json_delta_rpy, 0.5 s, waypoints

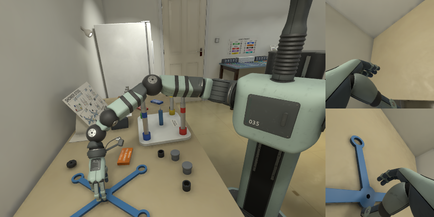R 599 -348 41, -1 0 -100, 58 82 -1, 64, tips 12 1 104, 20 78 105, 5 77 105, -9 33 55. L 473 235 294, 0 0 -100, -100 0 0, 81, tips 13 10 103, 18 -89 104, 3 -89 105, -11 -90 102. Base. Camera 706 113 521, -61 -68 -40, -73 68 -5

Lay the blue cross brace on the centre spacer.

{"right": {"position": {"x": 2.4, "y": -0.2, "z": -27.4}, "thumb": {"thumb_x": 0.1, "thumb_y": 0.0, "thumb_z": 0.0}, "index": {"index_x": 0.0, "index_y": 0.2, "index_z": 0.0}, "middle": {"middle_x": -0.1, "middle_y": 0.0, "middle_z": 0.0}, "ring": {"ring_x": 0.0, "ring_y": 0.5, "ring_z": -0.6}}, "left": {"position": {"x": 0.1, "y": 0.0, "z": 0.0}}}
